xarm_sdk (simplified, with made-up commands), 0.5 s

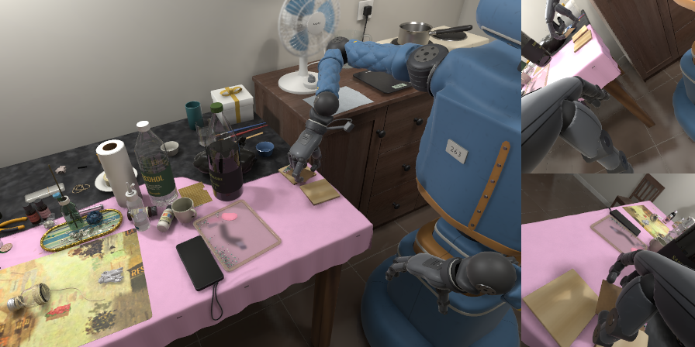R 460 -295 48, -1 7 -100, 97 23 1, 28, tips 17 17 108, 27 77 109, 6 45 66, -13 41 58. L 419 131 -1, 0 0 -100, -9 100 0, 96, tips 17 13 122, 29 -106 123, 6 -107 125, -18 -107 121. Camera 921 400 720, -32 -72 -62, -90 44 -5
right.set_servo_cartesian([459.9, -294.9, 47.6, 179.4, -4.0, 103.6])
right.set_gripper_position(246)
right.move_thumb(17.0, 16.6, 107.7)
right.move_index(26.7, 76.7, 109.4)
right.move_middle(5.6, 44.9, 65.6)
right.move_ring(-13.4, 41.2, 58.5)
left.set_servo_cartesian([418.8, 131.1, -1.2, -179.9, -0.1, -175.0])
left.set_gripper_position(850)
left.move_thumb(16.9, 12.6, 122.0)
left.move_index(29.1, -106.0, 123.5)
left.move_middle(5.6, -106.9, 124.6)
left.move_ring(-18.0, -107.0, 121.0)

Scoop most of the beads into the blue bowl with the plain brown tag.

right.set_servo_cartesian([425.6, -390.7, 48.0, 179.6, -4.1, 109.4])
right.set_gripper_position(112)
right.move_thumb(17.2, 19.9, 106.9)
right.move_index(25.7, 72.1, 108.2)
right.move_middle(5.6, 44.9, 65.5)
right.move_ring(-13.3, 41.3, 58.5)
left.set_servo_cartesian([418.8, 131.0, -1.0, -179.9, 0.0, -175.0])
